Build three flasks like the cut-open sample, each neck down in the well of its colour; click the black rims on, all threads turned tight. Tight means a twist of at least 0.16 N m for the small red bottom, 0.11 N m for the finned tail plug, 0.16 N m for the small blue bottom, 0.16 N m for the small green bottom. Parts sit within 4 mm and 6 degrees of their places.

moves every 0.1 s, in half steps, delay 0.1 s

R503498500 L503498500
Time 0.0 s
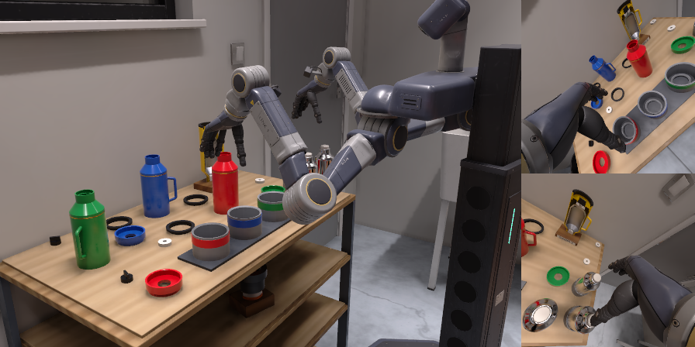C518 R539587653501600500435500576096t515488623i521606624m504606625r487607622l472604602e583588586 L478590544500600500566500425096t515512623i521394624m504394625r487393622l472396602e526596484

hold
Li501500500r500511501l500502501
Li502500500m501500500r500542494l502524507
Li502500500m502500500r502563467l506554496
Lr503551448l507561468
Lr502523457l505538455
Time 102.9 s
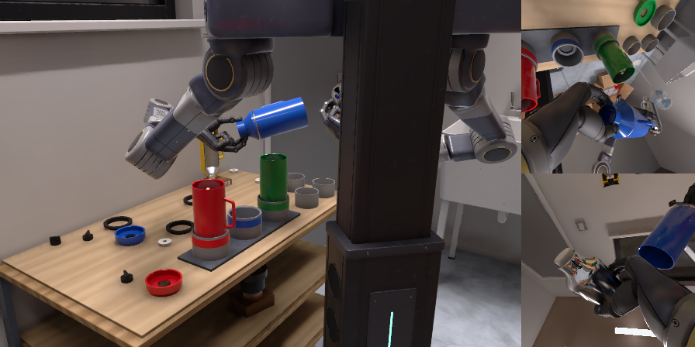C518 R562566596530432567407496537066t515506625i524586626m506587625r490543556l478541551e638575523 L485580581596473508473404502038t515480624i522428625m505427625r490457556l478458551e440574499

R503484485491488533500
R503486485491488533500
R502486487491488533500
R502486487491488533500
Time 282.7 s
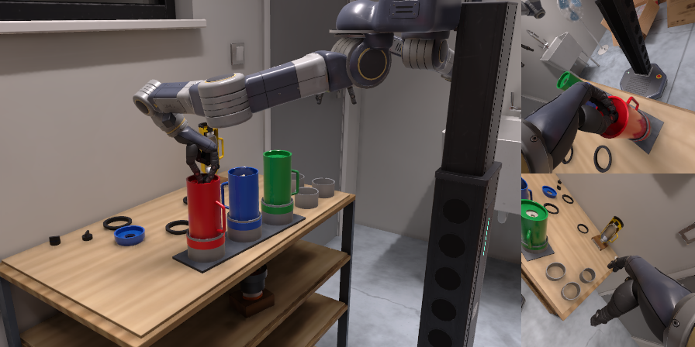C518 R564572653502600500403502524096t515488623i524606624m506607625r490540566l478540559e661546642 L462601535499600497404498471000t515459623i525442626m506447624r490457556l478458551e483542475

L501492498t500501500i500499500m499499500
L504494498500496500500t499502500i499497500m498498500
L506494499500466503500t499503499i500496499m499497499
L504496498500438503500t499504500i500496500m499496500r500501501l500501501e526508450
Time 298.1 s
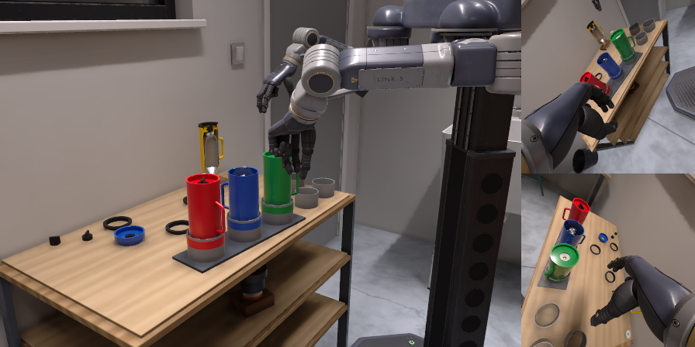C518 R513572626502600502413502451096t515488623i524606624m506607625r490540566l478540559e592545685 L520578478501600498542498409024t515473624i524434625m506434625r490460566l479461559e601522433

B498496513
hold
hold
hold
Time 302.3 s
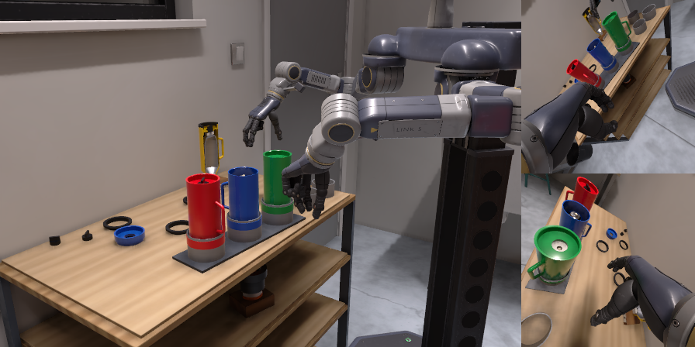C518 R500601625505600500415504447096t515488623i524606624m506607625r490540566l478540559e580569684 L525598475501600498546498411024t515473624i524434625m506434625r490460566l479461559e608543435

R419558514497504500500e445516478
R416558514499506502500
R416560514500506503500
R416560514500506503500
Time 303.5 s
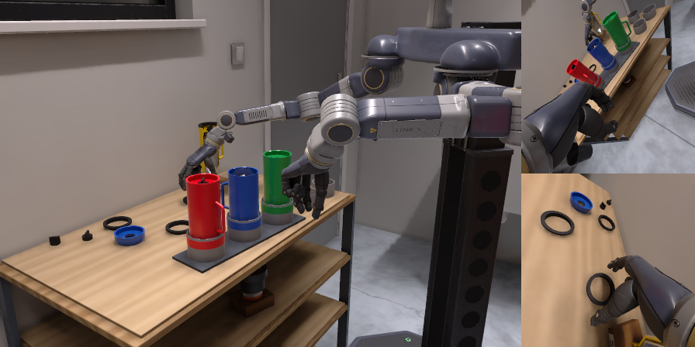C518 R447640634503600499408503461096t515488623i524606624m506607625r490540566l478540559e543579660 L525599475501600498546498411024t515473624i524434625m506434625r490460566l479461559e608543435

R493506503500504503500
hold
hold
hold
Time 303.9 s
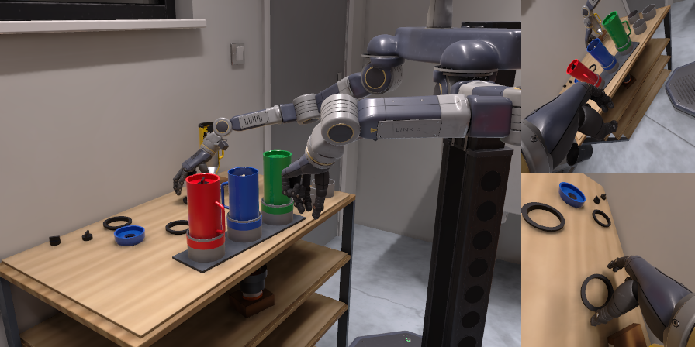C518 R441645635500600500406500466096t515488623i524606624m506607625r490540566l478540559e541580657 L525598475501600498546498411024t515473624i524434625m506434625r490460566l479461559e609543435

hold
R501498498
hold
R500496500
hold
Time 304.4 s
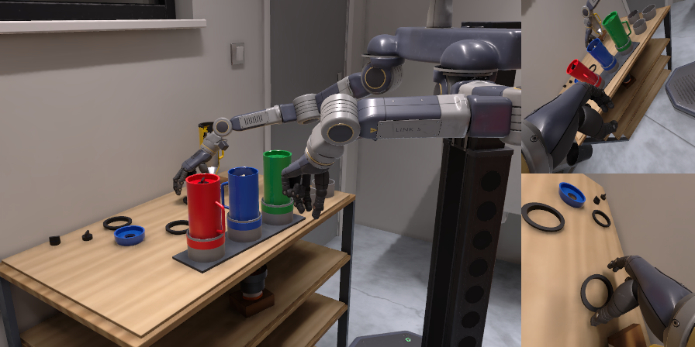C518 R441645634500600500406500466096t515488623i524606624m506607625r490540566l478540559e541580656 L525598475501600498546498411024t515473624i524434625m506434625r490460566l479461559e608543435

hold
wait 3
R504520501
R504538501
R503538500
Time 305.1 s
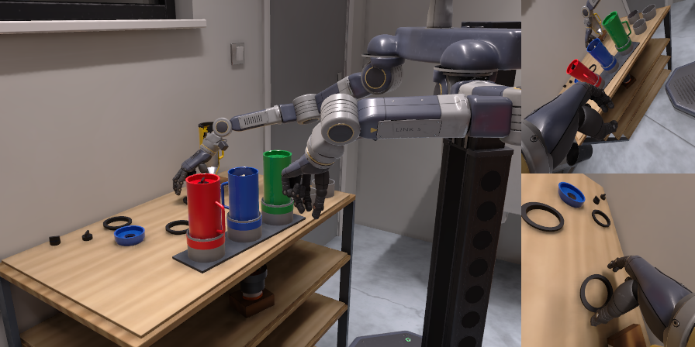C518 R441645635500600500406500466096t515488623i524606624m506607625r490540566l478540559e541580656 L525598475501600498546498411024t515473624i524434625m506434625r490460566l479461559e608543435

R502528501
R503516502
R503504500
hold
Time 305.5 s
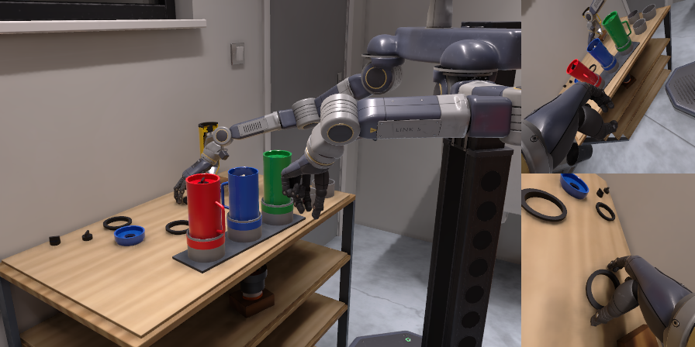C518 R441653635500600500406500466096t515488623i524606624m506607625r490540566l478540559e540583653 L525599475501600498546498411024t515473624i524434625m506434625r490460566l479461559e608543435

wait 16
Rt500509501i499491501m500494500
Ri499490501
Rt500508501i500491501m500494500
Rt500506500i500493500m500494500
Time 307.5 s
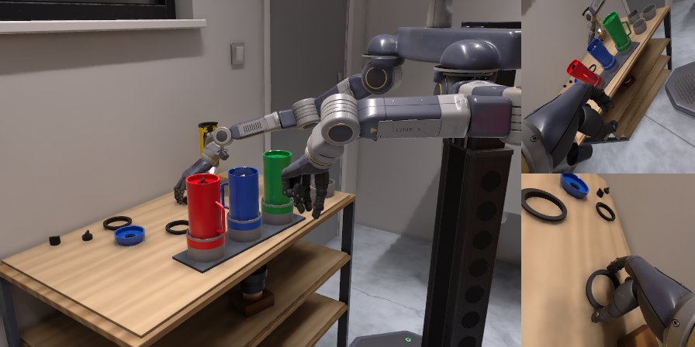C518 R441653635500600500406500466094t515493624i524600625m506604625r490540566l478540559e540583653 L525598475501600498546498411024t515473624i524434625m506434625r490460566l479461559e608543435

Rt500503500i500498500m500494500
Rt500501500m500494500
Ri500499501m500494501
Rt500505501i500496501m500499501
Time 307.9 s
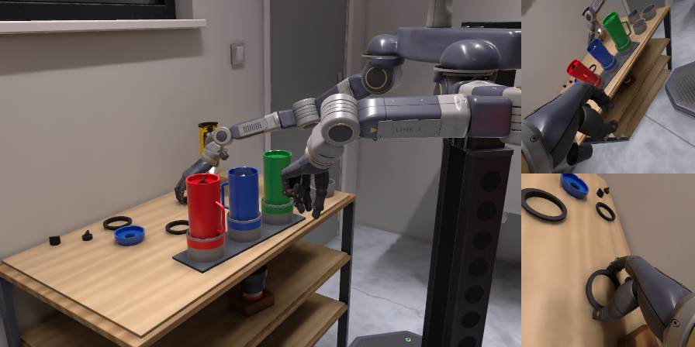C518 R441653635500600500406500466084t515497624i524595625m506596625r490540566l478540559e540583653 L525598475501600498546498411024t515473624i524434625m506434625r490460566l479461559e608543435

Rt500514501i500492501m500497500r500500499l501500499
Rt501522501i499490501m500493500r500500497l501500497
Rt501526500i499487500m500490499
Rt501524500r500500497
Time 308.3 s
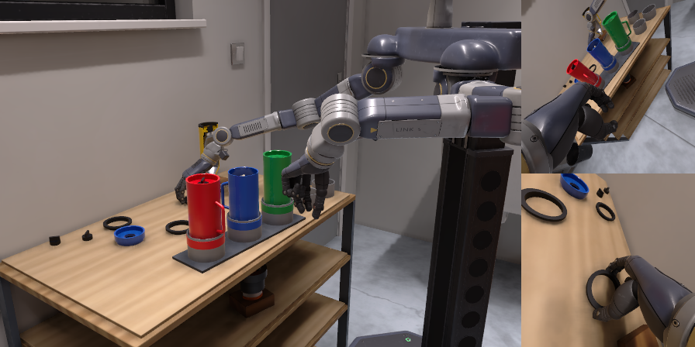C518 R441653635500600500406500466081t515499624i524594625m506595626r490540565l479540558e540583653 L525598475501600498546498411024t515473624i524434625m506434625r490460566l479461559e608543435

Rr500500497l501501498
Ri499487501l501501498
R502492497500498500500r500500497l500500498
R499472487501494496500r500501497l500500498
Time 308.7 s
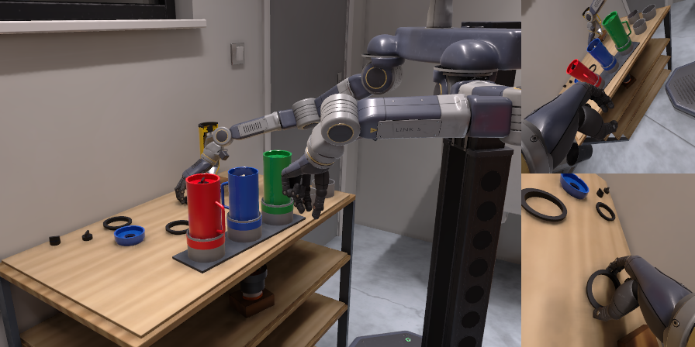C518 R441653635500600500406500466080t515499624i524594625m506595625r490540561l479540555e540583653 L525598475501600498546498411024t515473624i524434625m506434625r490460566l479461559e608543435

R497452473500488490500
R496438450499480487500r500501498l500501498
R496432433499472484500
R497430424498470486500
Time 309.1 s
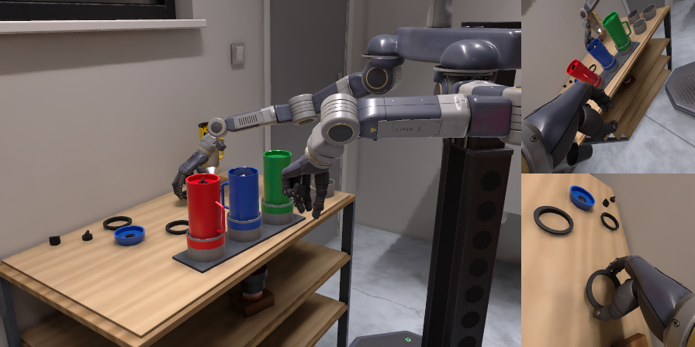C518 R440644628506600500410506457080t515499624i524594625m506595625r490541558l478541553e536578651 L525598475501600498546498411024t515473624i524434625m506434625r490460566l479461559e608543435

R501432422498470489500r500501499l500501499e458454455
R505434420497470490500e464456455
R508436420495468494500e466462451
R512438420493468495500r500501499
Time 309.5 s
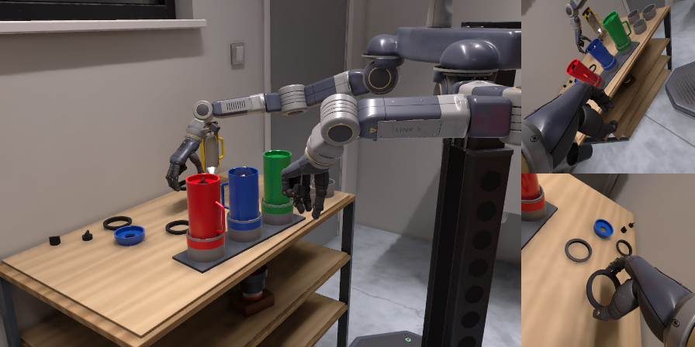C518 R440629611515599501423513437080t515499624i524594625m506595625r490542557l478542551e527568642 L525599475501600498546498411024t515473624i524434625m506434625r490460566l479461559e608543435

R514438422495468497500
R515440420494468498500
R519440418493468500500
R523442419493468503500
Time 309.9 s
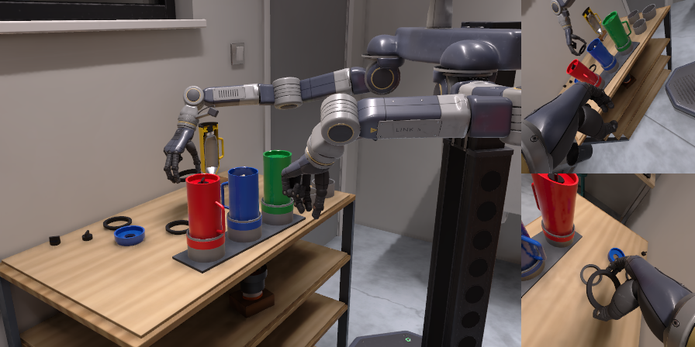C518 R442617595518598501440512421080t515499624i524594625m506595625r490542556l478542551e521562632 L525598475501600498546498411024t515473624i524434625m506434625r490460566l479461559e609543435

R525444420495466504500
R528446419495466504500
R530448416495468507500
R532450417494468508500e491472457
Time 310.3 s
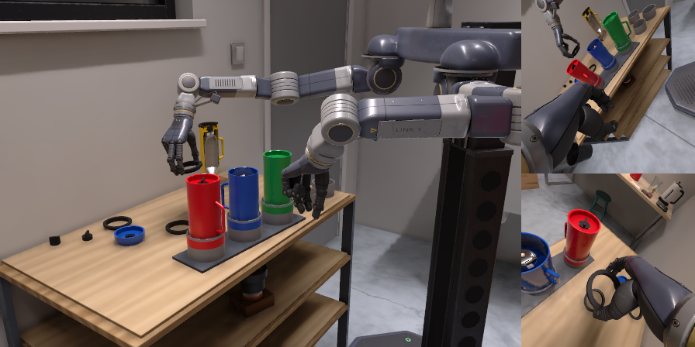C518 R447604574515599501465507407080t515499624i524594625m506595625r490542556l478542551e519556622 L525598475501600498546498411024t515473624i524434625m506434625r490460566l479461559e609543435

R535454417494468508500
R536458418496468509500
R540462416497468508500
R541472414497470508500
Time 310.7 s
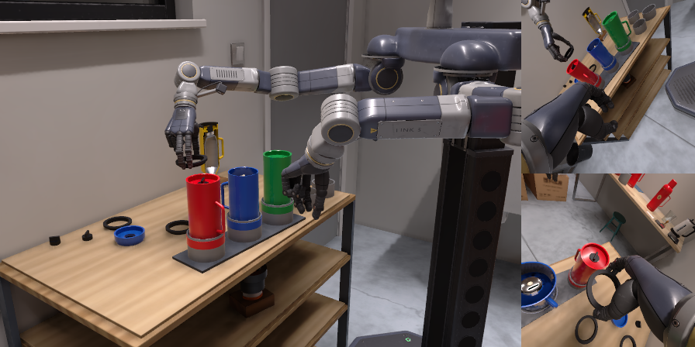C518 R453593555508600501489502401080t515499624i524594625m506595625r490542556l478542551e518552613 L525599475501600498546498411024t515473624i524434625m506434625r490460566l479461559e609543435

R542486417496472509500
R534514438497476508500
R525534464498480506500t502523501i498486501r500501500
R515524486
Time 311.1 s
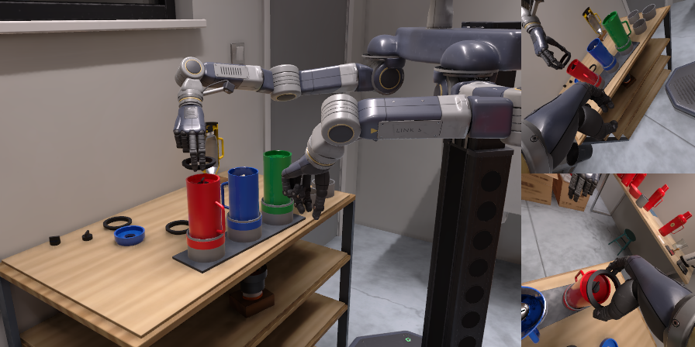C518 R460590538502600500509500400080t515499624i524594625m506595625r490542556l478542551e518551602 L525599475501600499546498411024t515473624i524434625m506434625r490460566l479461559e609543435

R506506499499496502500
hold
hold
hold
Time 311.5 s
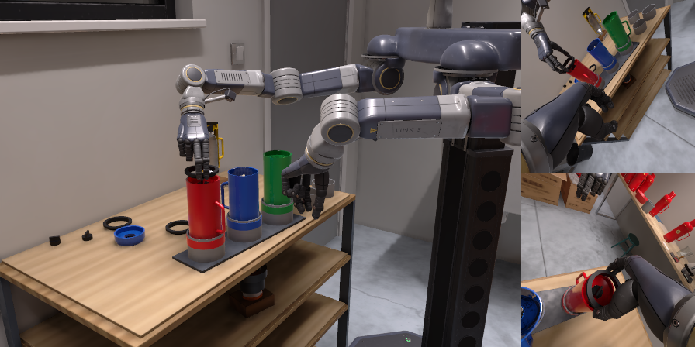C518 R462595535500600500516500401080t515499625i524594625m506595625r490543556l478542551e519552601 L525598475501600498546498411024t515473624i524434625m506434625r490460566l479461559e609543435

hold
R505500506
hold
hold
R505498503
